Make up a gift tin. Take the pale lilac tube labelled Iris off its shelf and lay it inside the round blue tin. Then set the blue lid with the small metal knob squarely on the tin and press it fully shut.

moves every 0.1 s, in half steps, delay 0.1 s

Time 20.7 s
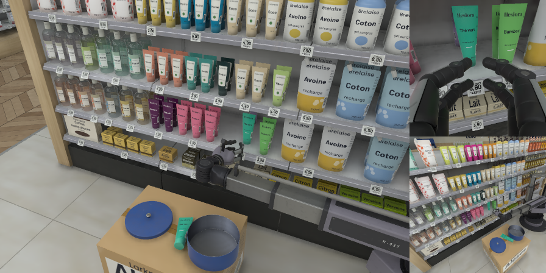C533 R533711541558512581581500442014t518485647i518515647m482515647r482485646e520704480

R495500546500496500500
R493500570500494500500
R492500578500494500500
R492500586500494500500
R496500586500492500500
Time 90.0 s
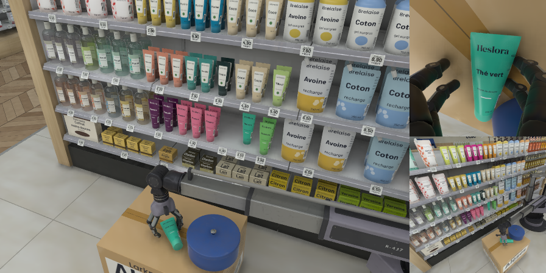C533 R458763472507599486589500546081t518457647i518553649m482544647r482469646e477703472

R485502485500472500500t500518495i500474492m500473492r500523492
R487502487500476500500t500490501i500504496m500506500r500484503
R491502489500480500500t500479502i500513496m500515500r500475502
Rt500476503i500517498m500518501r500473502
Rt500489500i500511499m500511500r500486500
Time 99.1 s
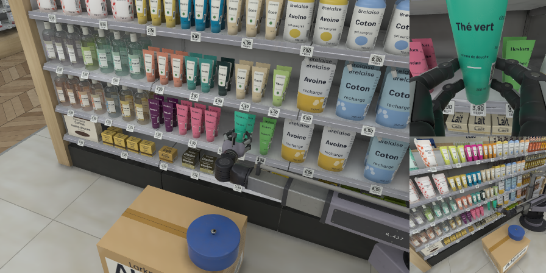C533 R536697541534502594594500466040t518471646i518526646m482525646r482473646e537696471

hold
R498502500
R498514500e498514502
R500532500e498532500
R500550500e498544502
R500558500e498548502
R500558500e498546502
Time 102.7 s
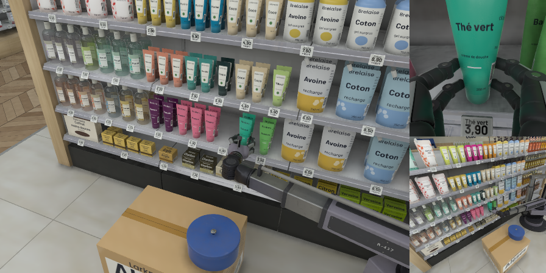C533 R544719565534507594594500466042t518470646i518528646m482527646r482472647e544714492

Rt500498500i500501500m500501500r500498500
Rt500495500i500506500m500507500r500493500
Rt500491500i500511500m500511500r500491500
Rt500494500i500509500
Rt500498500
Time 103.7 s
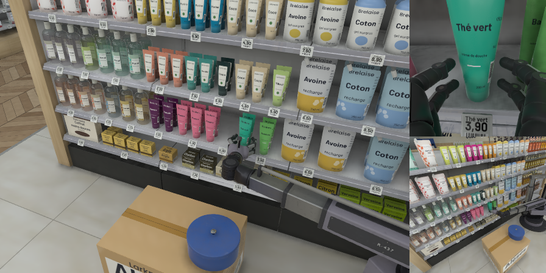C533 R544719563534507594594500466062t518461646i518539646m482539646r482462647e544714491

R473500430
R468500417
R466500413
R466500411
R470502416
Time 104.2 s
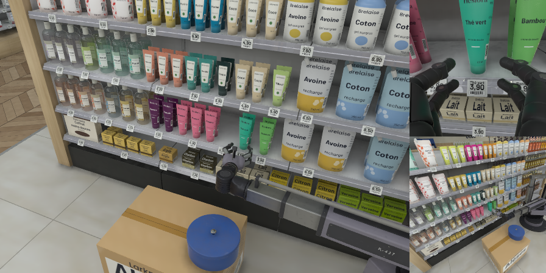C533 R537719543534507594594500466062t518461646i518539646m482539646r482462647e539714475

R475502428
R480500446
R488500471
hold
hold
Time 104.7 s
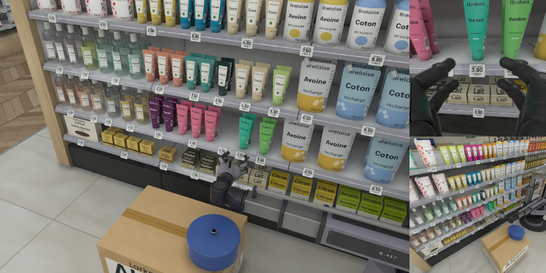C533 R532719529534507594594500466062t518461646i518539646m482539646r482462647e534714461

hold
hold
hold
hold
hold
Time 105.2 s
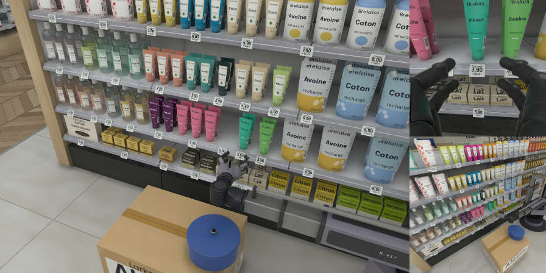C533 R532719529534507594594500466062t518461646i518539646m482539646r482462647e534714461

hold
hold
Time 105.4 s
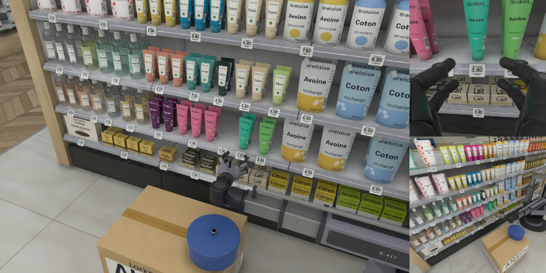C533 R532719529534507594594500466062t518461646i518539646m482539646r482462647e534714461

hold
hold
hold
hold
hold
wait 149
done
